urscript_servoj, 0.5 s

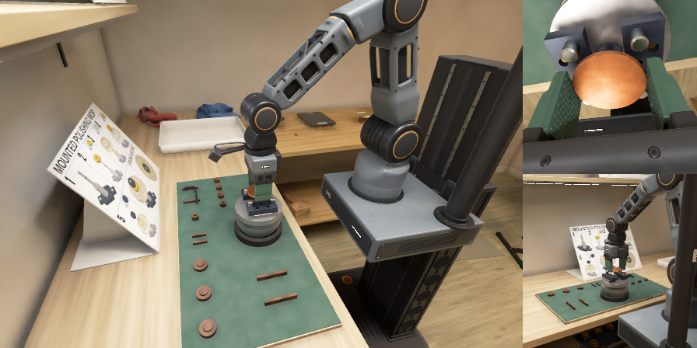R joints -7 11 121 0 48 5, 425 44 149, -1 0 -100, 3 -100 0, 59. Torso joints 532. Base. Camera 551 580 526, -20 -83 -52, -97 22 2
servoj([-0.1211, 0.1952, 2.1119, -0.0012, 0.8452, 0.0948])
rq_move(96)
set_torso([0.532])
set_base([0.000, 0.000, 0.0000])

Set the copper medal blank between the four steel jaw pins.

servoj([-0.1179, 0.1964, 2.1255, 0.0085, 0.8201, 0.0938])
rq_move(117)
set_base([0.000, 0.000, -0.0003])
